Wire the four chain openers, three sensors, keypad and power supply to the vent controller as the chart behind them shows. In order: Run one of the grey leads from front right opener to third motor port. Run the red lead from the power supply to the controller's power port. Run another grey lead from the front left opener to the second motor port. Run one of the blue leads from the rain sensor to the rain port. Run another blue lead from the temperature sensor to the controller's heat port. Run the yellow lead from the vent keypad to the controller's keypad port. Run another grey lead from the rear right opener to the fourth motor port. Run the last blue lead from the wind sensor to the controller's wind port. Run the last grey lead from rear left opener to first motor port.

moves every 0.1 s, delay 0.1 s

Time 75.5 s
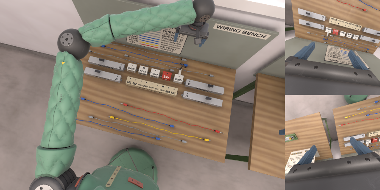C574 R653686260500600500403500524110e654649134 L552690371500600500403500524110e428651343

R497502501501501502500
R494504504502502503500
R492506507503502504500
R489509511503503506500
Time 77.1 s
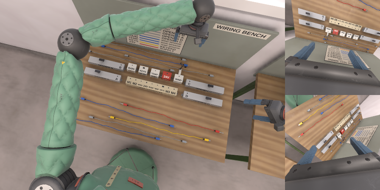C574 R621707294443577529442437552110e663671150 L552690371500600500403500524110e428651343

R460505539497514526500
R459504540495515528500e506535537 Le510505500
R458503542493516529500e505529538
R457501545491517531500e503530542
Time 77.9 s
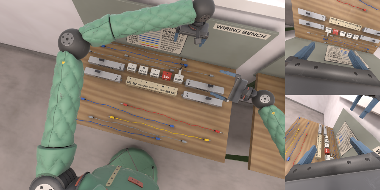C574 R587712331417525550529443577110e666694178 L552690371500600500403500524110e428651343

R460510546478516531500e494524551
R460515546476516530500e492522552
R461519543475515529500e490519552
R459525542472514529500e488518554
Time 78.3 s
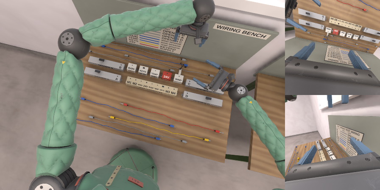C574 R570717350423507563562491578110e664703197 L552690371500600500403500524110e428651343

R458532540470514527500e486515555
R458536535470515524500
R457541531469515522500
R458546526468516520500
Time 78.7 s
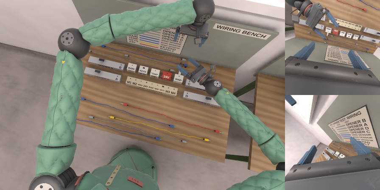C574 R553732367434510574569549554110e659708219 L552690371500600500403500524110e428651343

R459547521468516517500
R461545517469517515500
R464542515471518512500
R467538511472518508500e473490553
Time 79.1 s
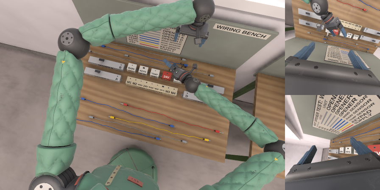C574 R536753376448531579559581507110e650710240 L552690371500600500403500524110e428651343

R469533506474517505500e472484552
R470532501474517502500e470483551
R473533495474517500500e468486548
R476530490475517498500e468484545
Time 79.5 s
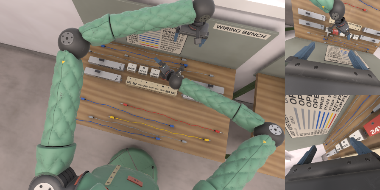C574 R523768379465558573549578461110e639706260 L552690371500600500403500524110e429651343

R478528485476516496500e466484543
R481525480477516494500e466480541
R485521476478516492500e464481539
R488518473479516489500e463482537
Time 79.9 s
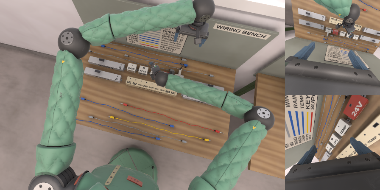C574 R515781372485582555539556427110e627698276 L552690371500600500403500524110e429651342

R492515472481515488500e464484533
R496512470482515487500e465484530
R500507470484515486500e466484527
R503504469486516485500e466484525
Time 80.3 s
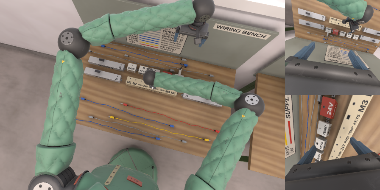C574 R513787360511595531527527407110e613690289 L552690371500600500403500524110e429651342

R506500470488515484500e466484523
R507496472490514483500e467485521
R508493473491514483500e468486519 Le508506500
R509490476492513483500e471487516
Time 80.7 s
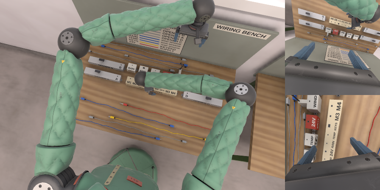C574 R516788348538592510509507401110e600681298 L552690371500600500403500524110e429650342

R509489478494511483500e473489514
R508487480495510484500e473489513
R507486483496509485500e476489511
R507485485497508485500e477493510
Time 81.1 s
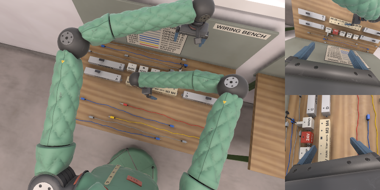C574 R520783339560580494493498400110e589673304 L552690371500600500403500524110e429650342

R506485487498507487500e481496508
R506486488499507488500e482495507
R505487490499505489500e484495506
R503489491499504491500e484499506
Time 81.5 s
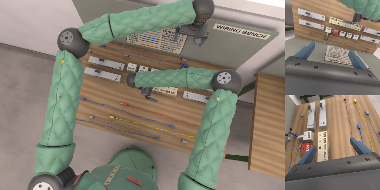C574 R523777334573567486482499402110e581668307 L551690371500600500403500524110e429650342

R502489493499504492500e486498505
R502491495500503494500
R501494496500501496500
R501496497500501497500
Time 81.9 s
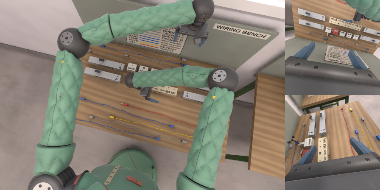C574 R524773331579559482477500403110e577665308 L551690371500600500403500524110e429650342

hold
hold
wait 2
R499498498
hold
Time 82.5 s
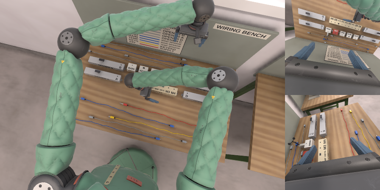C574 R525773331580557481477500403110e576665309 L551690371500600500403500524110e429650342

R499498498
hold
hold
R500498499500500500460 L491501500499502501460
R500498499500500500460 L481503502498504502460
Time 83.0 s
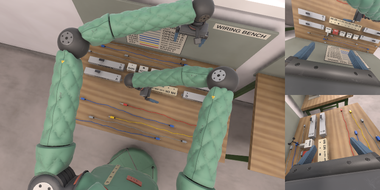C574 R525773331580557481477500403110e576664309 L551690371500600500403500525110e429650342

R499499499500500500460 L467507505497506504460
R498499499500500500460 L454509507496509506460e476509504
R498499499500500500460 L447511509496510507460e471508503
R499498499500500500460 L445511509496511507466e471500501
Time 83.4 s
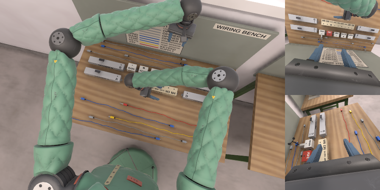C574 R525773331580557481477500403070e576664309 L535694374492600495407495535049e420653344

R500499498500500500460 L445512509495511508500e471494498
R501498498500500500478 L446510509495511508500e473488496
L446512509495511508500e476490496
L446511510495511508500e478488495
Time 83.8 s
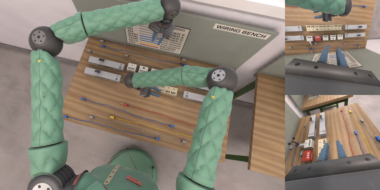C574 R524773331580557481477500403025e576664309 L511699378481598491415488551025e404648342

L445512511494511508500e478488494
R500499499 L446511510495511507500e481488494
L446511510495511507500e482490494
L446511510495511508500e486489494
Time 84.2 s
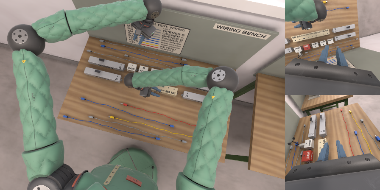C574 R524773331580557481477500403025e576664309 L487705383469594487426484565025e390641339

L447514511495511508500e489491495
L451517512496511508500e490502498
L454524513496511508500e492515503
L458530514495511508500e495520505
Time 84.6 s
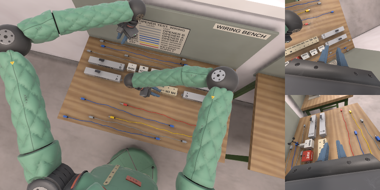C574 R524773331580557481477500403025e576664309 L464713389456589487440482578025e381636335

L459534515495511508500e497521506
R501499500 L461534515495511507500e498521506
R503499506 L460535515495512508500e499522506
R505499515 L461534515496512508500e500522506
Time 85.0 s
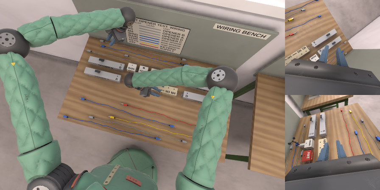C574 R524773332580557481477500403025e576664309 L446728396445582488456483588025e375643336

R509499530 L461534515496511507500e501521506
R512500542 L460535515496511507500e500524506
R514501549 L462534515496511507500e499528506
R516500553 L461536516495512508500e501530507
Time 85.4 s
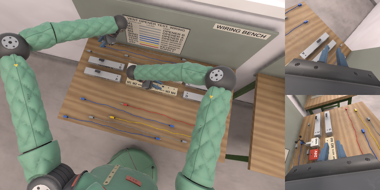C574 R528773346580557480476500403025e575665309 L429744403435575493473486595025e372649336

R516499554 L463535517495511508500e506526507
R516500554 L467537518496511508500e513526509
R515505550 L475539521496512507500e519530511
R514512547 L481541524496512507500e523536512
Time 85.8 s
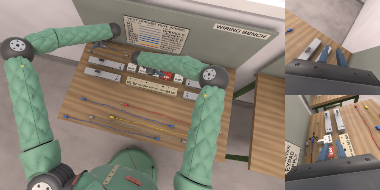C574 R534774370580557480476499403025e570668311 L413761411426567499491491599025e370659338

R512524541 L485542527496511507500e523549512
R511534535e480528506 L487545527496511507500e525553511
R508543527e467552507 L489547525497509506500e523558508
R504545522e467559504 L493545523498507503500e526556507
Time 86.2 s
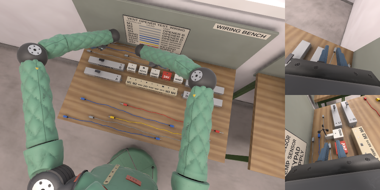C574 R540786387579558480476500403025e561678314 L405781423419559506507499600025e376674341

R502543511e471554502 L497547515e529554505
R503532505e476541500 L500542508501502501500e524553501
R502518500 L502530502e519545500
R500507498 L502518500
